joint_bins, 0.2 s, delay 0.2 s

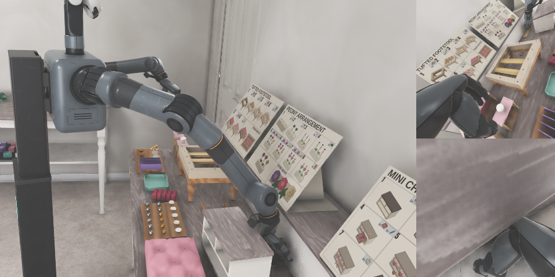R joints 63 69 -115 62 110 -21 -99, 554 -633 42, 37 -69 -63, 7 70 -72, 42, tips 17 17 124, 26 74 125, 6 76 125, -13 40 67. L joints 17 74 -10 115 88 -66 -14, 543 299 304, 0 -1 -100, -70 72 -1, 42, tips 17 -17 123, 26 -76 125, 6 -76 124, -13 -41 66. Torso joints 745. Base. Camera -178 -1384 759, 47 83 -32, 88 -47 8

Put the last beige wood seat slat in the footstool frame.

137 125 118 138 107 127 160 122 128 128 128 128 129 128 128 129 128 128 128 128 128 128 128 128 128 128 128 111 128 128 128 128 128 128 128 128 128 128 128 128 128 128 128 128
